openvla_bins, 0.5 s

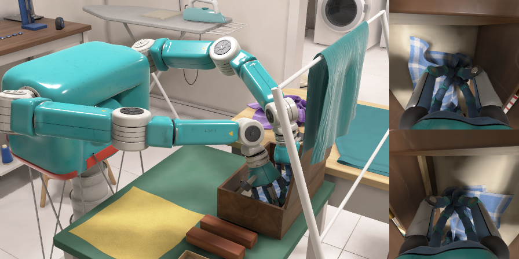R 208 201 1201, 35 91 21, -15 -16 98, 7, tips 0 -12 122, 7 0 120, 0 9 120, -8 0 120. L 282 152 1299, 23 93 28, 96 -27 11, 5, tips 0 9 121, 8 0 117, 0 -9 117, -10 0 118. Base. Camera 737, -1 -90 -44

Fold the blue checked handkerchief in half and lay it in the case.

133 94 109 118 134 115 0 128 128 128 128 128 128 128 128 128 128 128 128 132 94 108 109 139 103 0 128 128 128 128 128 128 128 128 128 128 128 128 128 128 128
